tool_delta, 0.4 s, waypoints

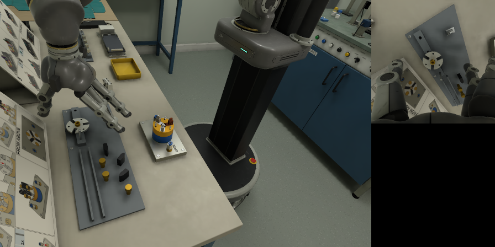R -220 450 481, 0 100 0, 100 0 -9, 152, tips 0 -88 178, 30 125 157, 0 89 178, -30 125 157. Base. Camera 1357, 11 66 74, 99 -16 0

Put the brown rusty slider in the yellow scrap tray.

R501509490500500505491t500506498i500499500m500491500r500500501 B500500500
